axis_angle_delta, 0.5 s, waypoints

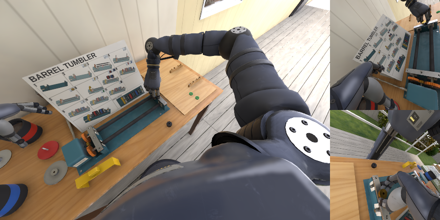R 477 -155 923, 0 -1 -100, -87 49 -1, 20, tips 15 27 124, 24 62 125, 7 61 125, -10 43 56, -22 41 51. L 429 301 1041, 0 0 -100, -87 50 0, 96, tips 15 12 123, 21 -106 124, 4 -106 125, -13 -107 122, -28 -104 102. Base. Camera 112 -29 1385, 47 -22 -85, -43 -90 0

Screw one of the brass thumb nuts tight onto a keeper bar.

right position: -0.1 0.0 -0.2; rotation: 0.01 0.00 -1.00 62.1; gripper: 0.6; thumb: 0.2 2.0 -0.6; index: -0.2 -1.0 -0.3; middle: -0.1 -0.8 -0.3; ring: 0.0 0.0 0.0; little: 0.1 -0.2 0.2
left position: 0.0 0.0 0.0
base: 0.0 0.0 0.0
